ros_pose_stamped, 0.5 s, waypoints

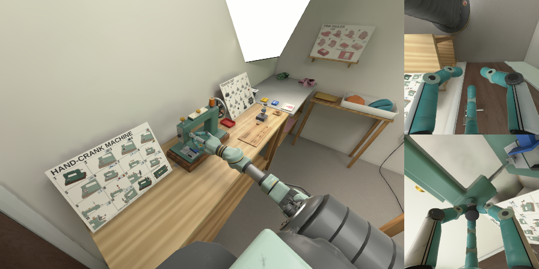R 611 -425 201, 98 21 -1, -20 94 -26, 20, tips 0 -18 146, 16 10 146, -16 9 147. L 304 346 399, -1 1 -100, -65 76 1, 39, tips 0 28 146, 24 -14 146, -24 -14 146. Base. Head -39 38. Camera 92 -54 714, 61 -49 -62, -63 -78 0
right_pose: {position: {x: 0.6114, y: -0.4245, z: 0.2012}, orientation: {x: -0.165, y: 0.689, z: -0.019, w: 0.705}}
right_gripper: {position: 0.0204}
right_thumb: {thumb_x: 0.0000, thumb_y: -0.0176, thumb_z: 0.1462}
right_index: {index_x: 0.0163, index_y: 0.0098, index_z: 0.1463}
right_middle: {middle_x: -0.0157, middle_y: 0.0090, middle_z: 0.1466}
left_pose: {position: {x: 0.3035, y: 0.3458, z: 0.3993}, orientation: {x: 0.346, y: -0.938, z: -0.004, w: 0.001}}
left_gripper: {position: 0.0393}
left_thumb: {thumb_x: 0.0000, thumb_y: 0.0278, thumb_z: 0.1463}
left_index: {index_x: 0.0240, index_y: -0.0142, index_z: 0.1465}
left_middle: {middle_x: -0.0236, middle_y: -0.0135, middle_z: 0.1463}
base: {forward: 0.0000, left: 0.0000, turn_left: 0.000}
head: {pan: -0.677, tilt: 0.661}

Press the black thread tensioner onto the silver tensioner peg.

right_pose: {position: {x: 0.6264, y: -0.4211, z: 0.2009}, orientation: {x: -0.166, y: 0.689, z: -0.018, w: 0.705}}
right_gripper: {position: 0.0056}
right_thumb: {thumb_x: 0.0000, thumb_y: 0.0006, thumb_z: 0.1363}
right_index: {index_x: -0.0085, index_y: -0.0035, index_z: 0.1304}
right_middle: {middle_x: 0.0085, middle_y: -0.0056, middle_z: 0.1297}
left_pose: {position: {x: 0.3034, y: 0.3459, z: 0.3993}, orientation: {x: 0.346, y: -0.938, z: -0.004, w: 0.001}}
left_gripper: {position: 0.0394}
left_thumb: {thumb_x: 0.0000, thumb_y: 0.0275, thumb_z: 0.1471}
left_index: {index_x: 0.0238, index_y: -0.0137, index_z: 0.1463}
left_middle: {middle_x: -0.0237, middle_y: -0.0136, middle_z: 0.1463}
head: {pan: -0.675, tilt: 0.662}
